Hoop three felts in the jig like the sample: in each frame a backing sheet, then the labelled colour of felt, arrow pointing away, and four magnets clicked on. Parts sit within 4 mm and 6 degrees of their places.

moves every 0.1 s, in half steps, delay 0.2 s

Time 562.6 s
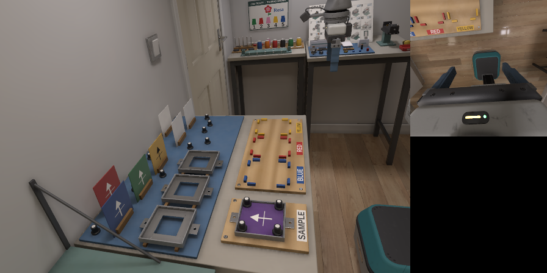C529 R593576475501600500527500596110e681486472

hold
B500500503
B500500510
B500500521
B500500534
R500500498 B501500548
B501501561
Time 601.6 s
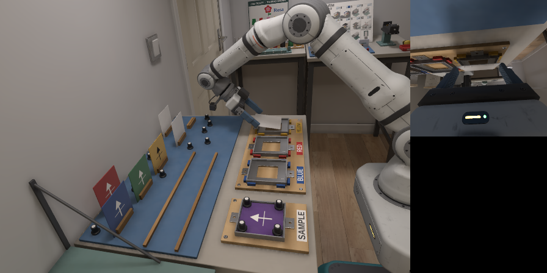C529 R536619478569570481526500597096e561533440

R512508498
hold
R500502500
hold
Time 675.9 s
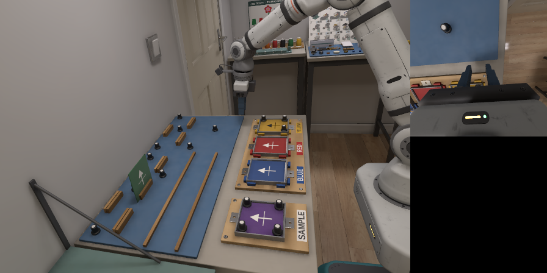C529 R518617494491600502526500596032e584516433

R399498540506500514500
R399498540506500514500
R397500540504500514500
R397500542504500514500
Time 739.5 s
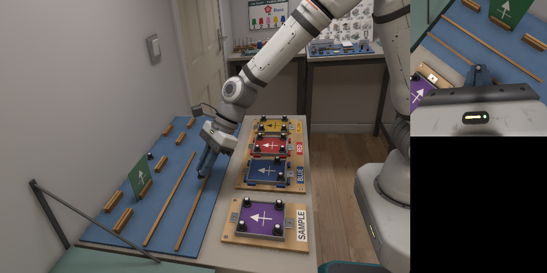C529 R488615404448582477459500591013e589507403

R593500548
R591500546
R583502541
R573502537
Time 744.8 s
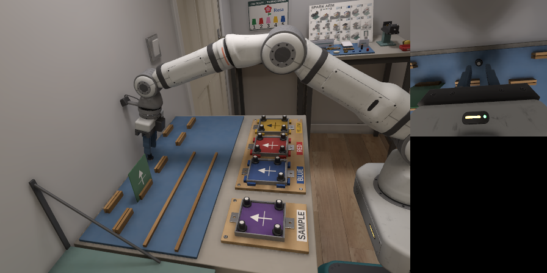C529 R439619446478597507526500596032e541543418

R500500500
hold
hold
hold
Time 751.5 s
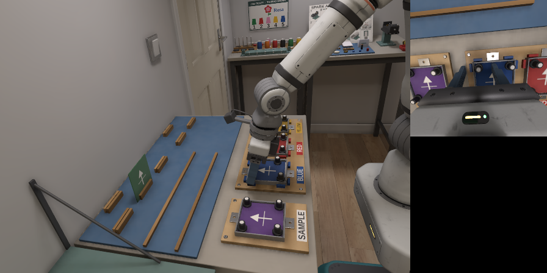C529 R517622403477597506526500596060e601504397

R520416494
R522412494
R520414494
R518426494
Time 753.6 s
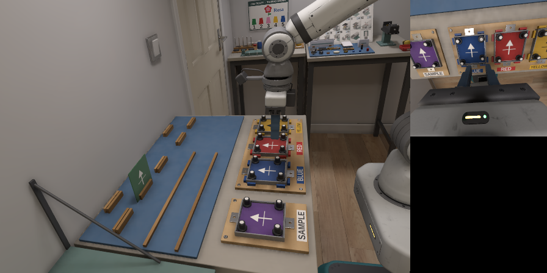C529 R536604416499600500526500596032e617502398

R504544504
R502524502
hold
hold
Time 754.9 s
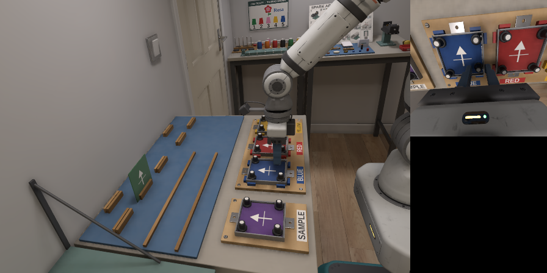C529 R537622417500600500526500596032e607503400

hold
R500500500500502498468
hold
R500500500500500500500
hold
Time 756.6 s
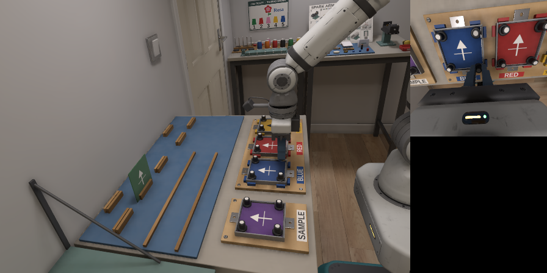C529 R540618416500600500527500596014e612502399

R500506500
R500512500
R500514500
R500512500
R500512500
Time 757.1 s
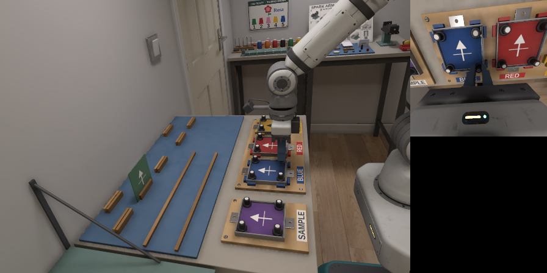C529 R540620416500600500527500596014e611502399

R500510500
R500506500
R500504500
hold
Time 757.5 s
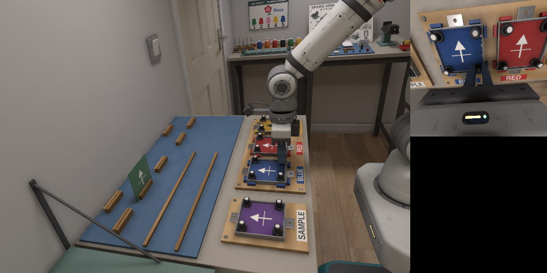C529 R540622416500600500527500596014e609502400

hold
R500504500500500500540
R500504500500500500540
R500504500500500500540
R500502500500500500540
R500498500500500500533
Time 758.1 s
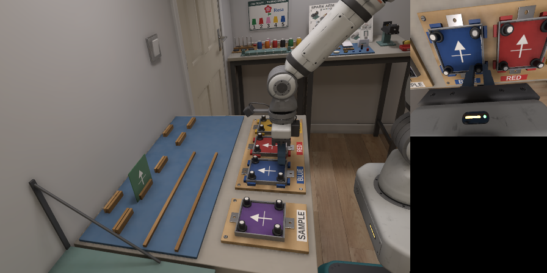C529 R540623416500600500527500596022e609502400

hold
R500500500
hold
hold
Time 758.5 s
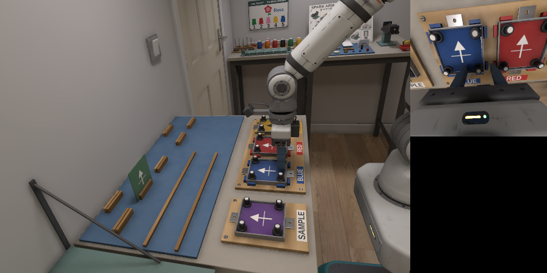C529 R540623416500600500527500596060e608502400

hold
R500484500
R502458500
R508432498
R516414496
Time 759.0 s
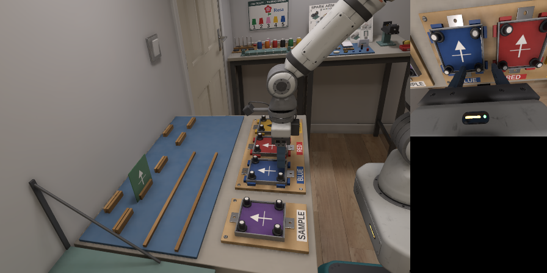C529 R540619416500600500527500596060e612502399

R522412494
R526416492
R524428492
R520442494
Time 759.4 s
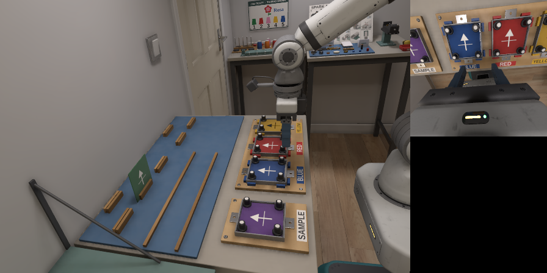C529 R544600415500600500527500596060e627502395

R512462496
hold
R500498500
hold
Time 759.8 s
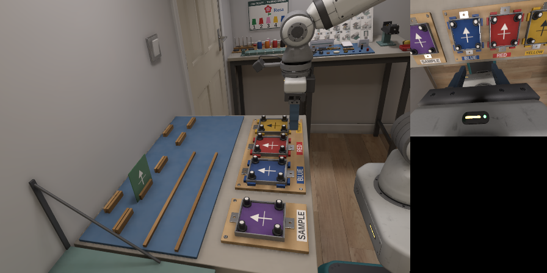C529 R547591414500600500527500596060e633503394

hold
hold
hold
hold
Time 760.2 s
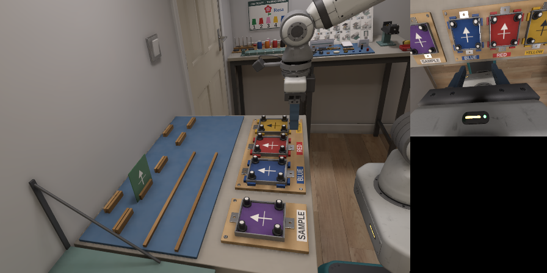C529 R547592414500600500527500596060e633503394

hold
hold
hold
hold
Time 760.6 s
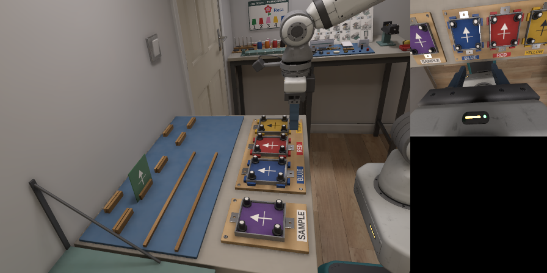C529 R547592414500600500527500596060e633503394

done
